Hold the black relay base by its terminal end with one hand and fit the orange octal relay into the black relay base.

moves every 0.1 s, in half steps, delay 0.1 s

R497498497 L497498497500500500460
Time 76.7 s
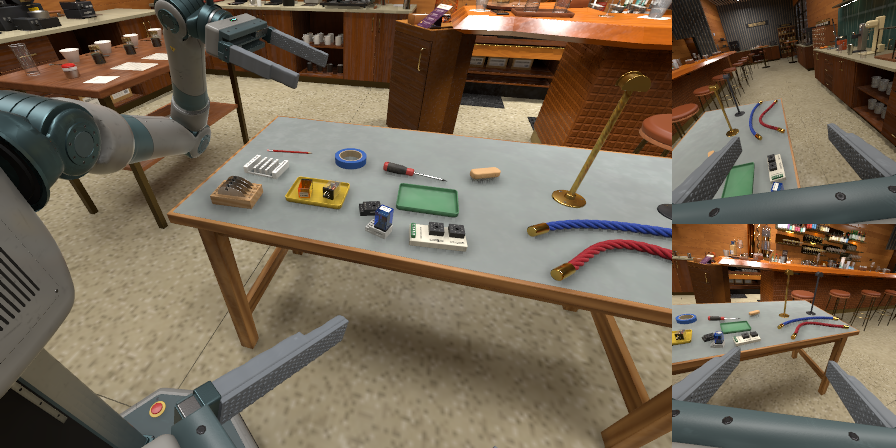C540 R510559279564533569572503431128e452601180 L485535406590530470468501405128e393587455

L501514504500498506460
L511540514503494514460
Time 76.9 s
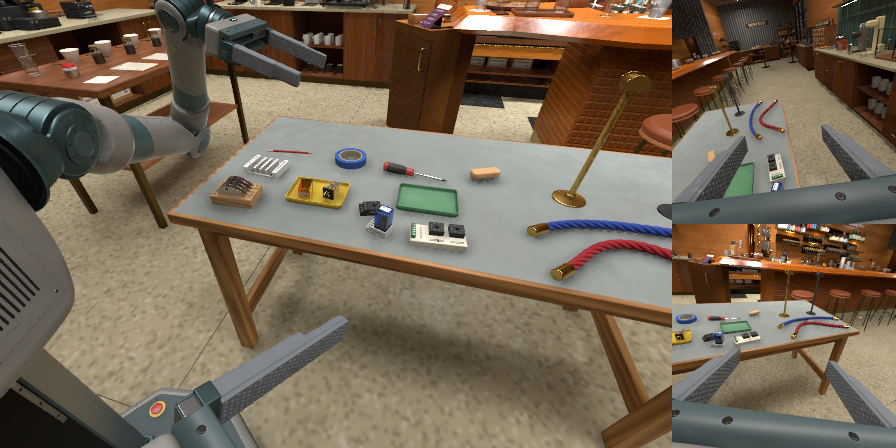C540 R510559279564533569572503431128e452601180 L485535406590530470468501405110e393587455

L519572526502490525474
R499498499 L528596534505486534500
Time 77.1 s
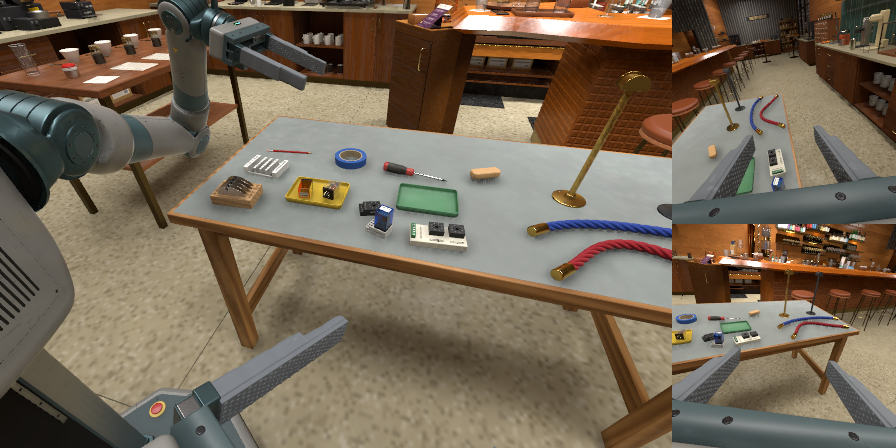C540 R510559279564533569572503431128e452601179 L486537407590533471469500405088e392587455

L530610540505484540500
L530616543506484541500e486470511
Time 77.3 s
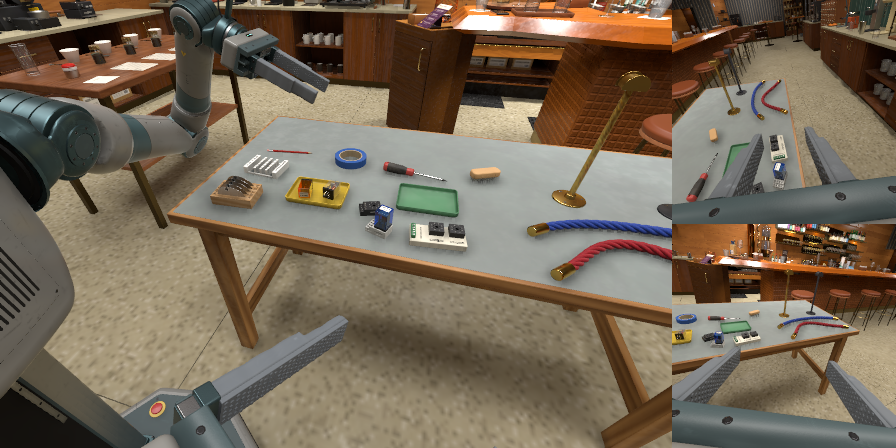C540 R510559279564534569572503431128e452601179 L489548411586545476474498403062e391587455

L529618541506484541500e488464514
L528618543506484541500
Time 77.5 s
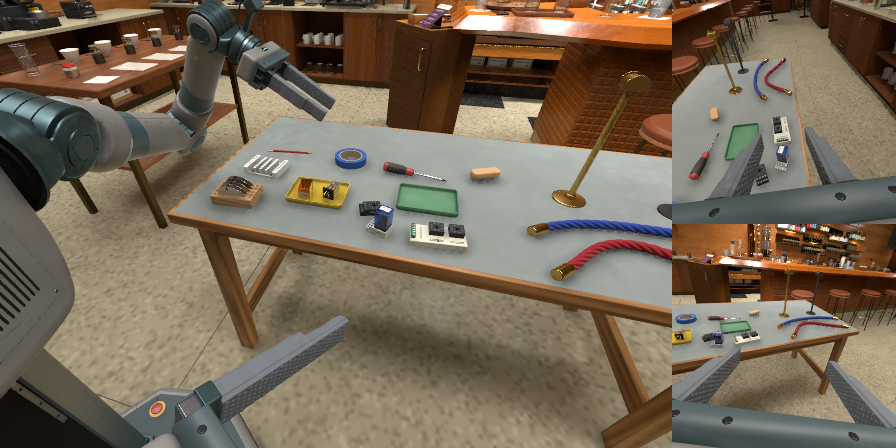C540 R510559279564534569572503431128e452601179 L492558415581556481479497402062e390585456

L528616543506484541500
L528616543505482543500
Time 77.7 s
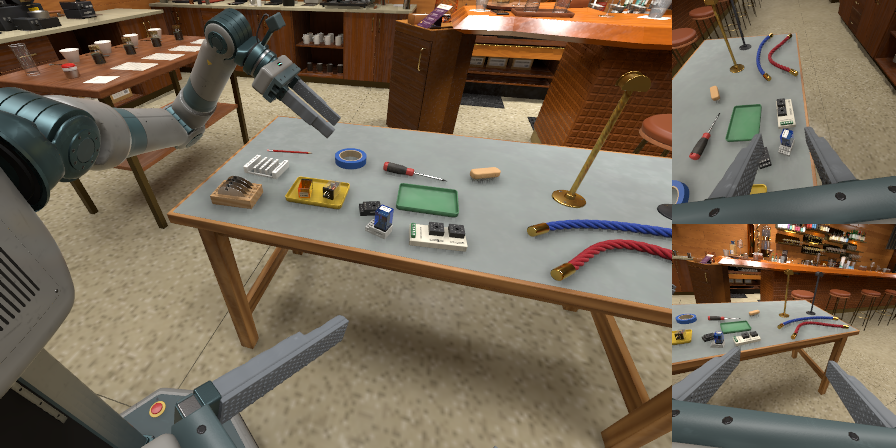C540 R510559279564534569572503431128e452601179 L494567417576563484483496402062e389582457

L529616541505482543500
L529618541506484541500
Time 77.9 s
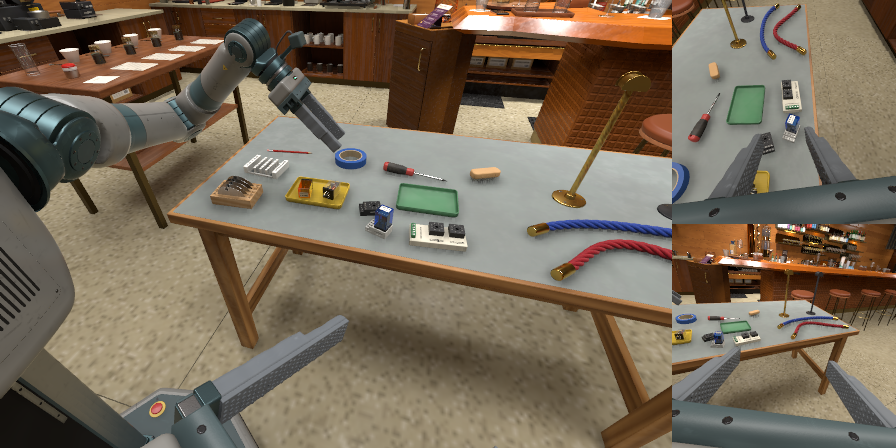C540 R510559279564534569572503431128e452601179 L498580422565575490490496401062e390578459

L528618540508484540500e536414520
L528618537506486538500e544402519
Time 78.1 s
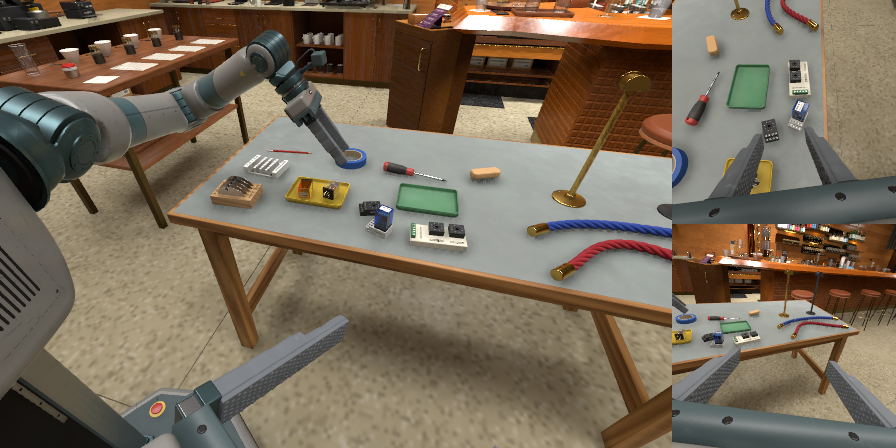C540 R510559279564534569572503431128e452601180 L501591426555583494495496400062e392572460

L531614534505486534500e552390516
L529612530505488528500e564384508
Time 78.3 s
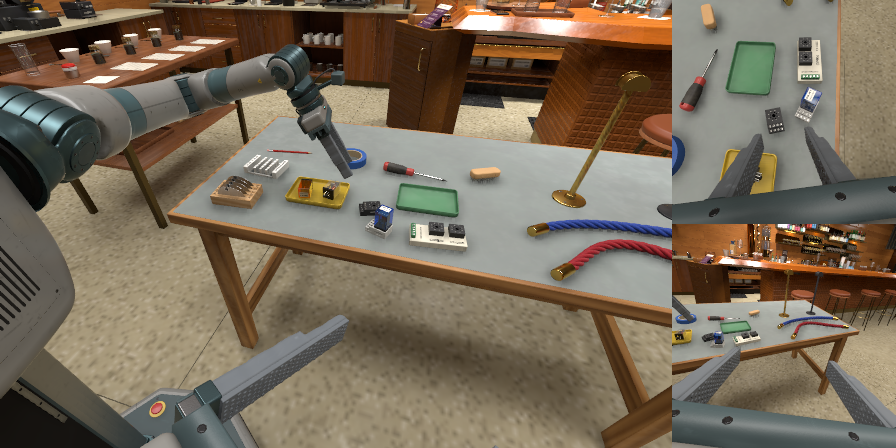C540 R510559279564534569572503431128e452601180 L503599429548588497499497400062e396564462

L528604523504490521500e565386501
L528592515e562400495
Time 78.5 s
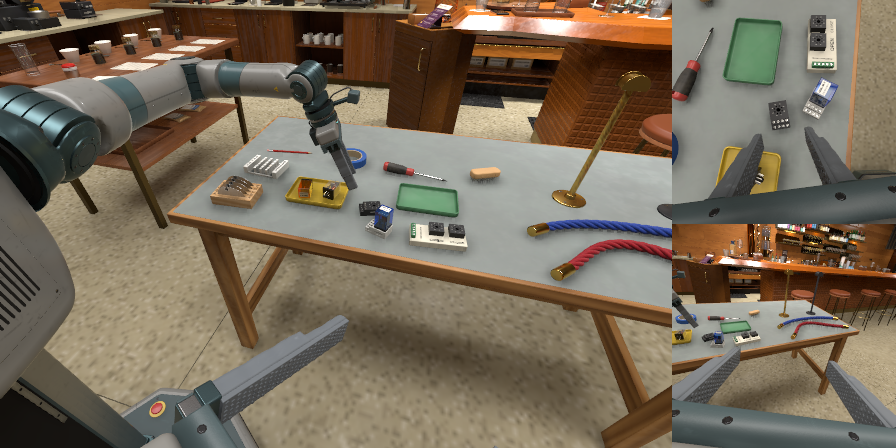C540 R510559279564534569572503431128e452601179 L506612432537593501503499400062e401554463

L525576506e558422491
L523562500e551442490
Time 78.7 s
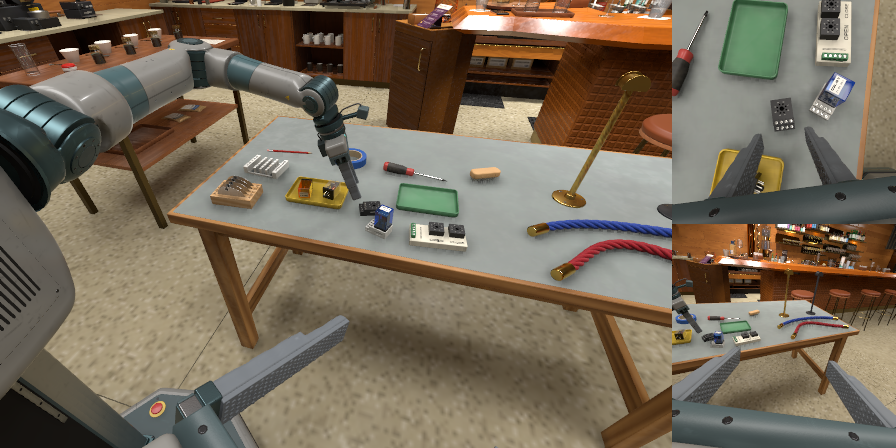C540 R510559279564534569572503431128e452601179 L509620434533594502505500400062e406545463

L516542496
hold
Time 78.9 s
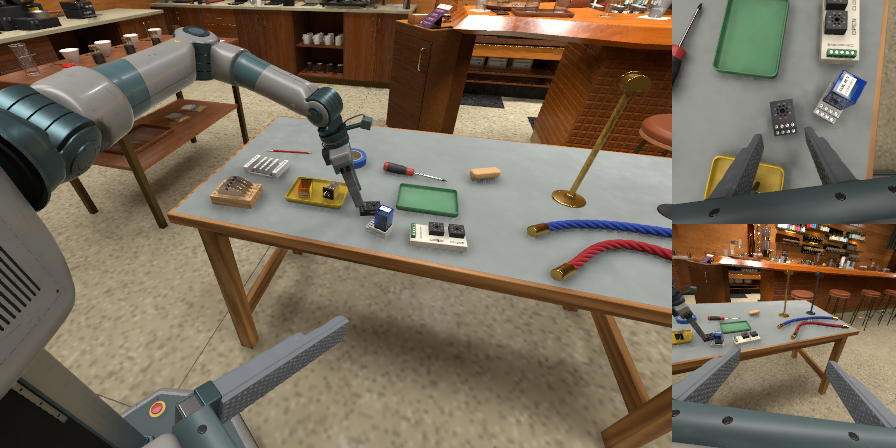C540 R510559279564534569572503431128e452601179 L511626434533594502505500400062e411539462

L503504497
hold
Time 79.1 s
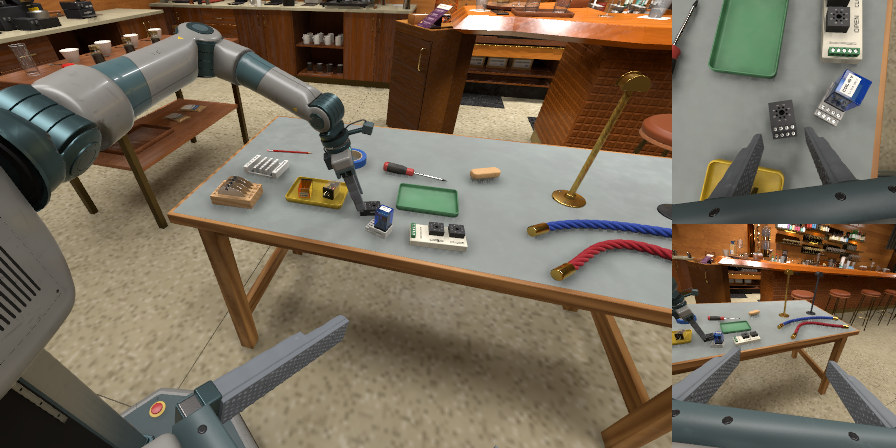C540 R510559279564534569572503431128e452601179 L512628434534594502505500400062e413537462

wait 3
L497496497
L497492497
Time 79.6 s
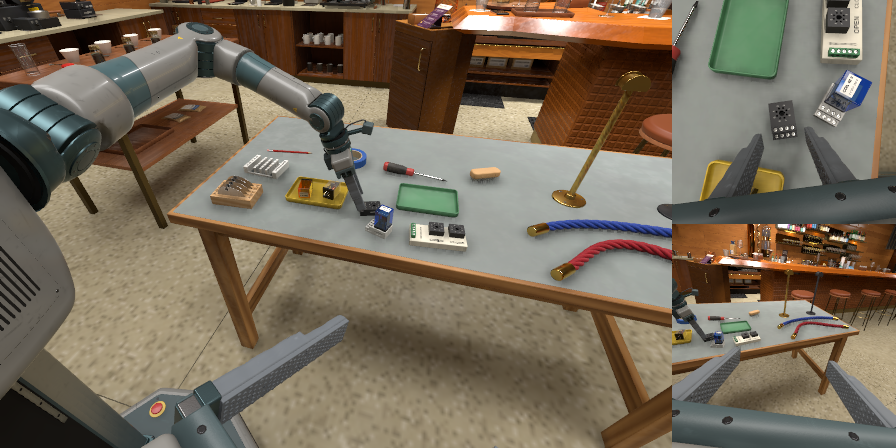C540 R510559279564534569572503431128e452601179 L512628434534594502505500400062e413537462

hold
L497494497
